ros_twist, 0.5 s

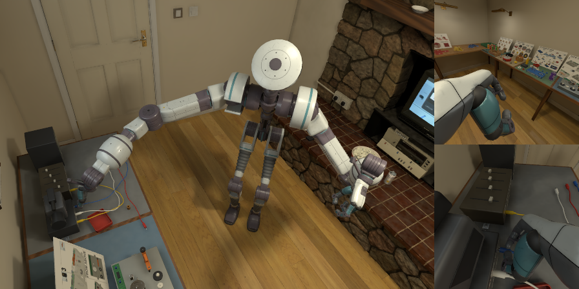R 797 -819 816, 55 -10 -83, -73 -54 -42, 0, tips 23 44 133, 27 69 137, 9 56 80. L 602 409 1117, 16 -56 -82, -96 -27 0, 14, tips 24 -34 133, 26 -83 135, 8 -54 93. Base. Camera 1554 66 2218, -72 -16 -68, -29 96 7

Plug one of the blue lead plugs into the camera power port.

right_twist: {linear: {x: 0.009, y: -0.008, z: -0.002}, angular: {x: 0.00, y: 0.01, z: -0.01}}
right_gripper: {position: 0.000}
right_thumb: {thumb_x: 0.000, thumb_y: 0.000, thumb_z: 0.000}
right_index: {index_x: 0.000, index_y: 0.000, index_z: 0.000}
right_middle: {middle_x: 0.000, middle_y: 0.000, middle_z: 0.000}
left_twist: {linear: {x: 0.000, y: 0.000, z: 0.000}, angular: {x: 0.00, y: 0.00, z: 0.00}}
left_gripper: {position: 0.014}
left_thumb: {thumb_x: 0.000, thumb_y: 0.000, thumb_z: 0.000}
left_index: {index_x: 0.000, index_y: 0.000, index_z: 0.000}
left_middle: {middle_x: 0.000, middle_y: 0.000, middle_z: 0.000}
cmd_vel: {linear: {x: 0.000, y: 0.000}, angular: {z: 0.000}}
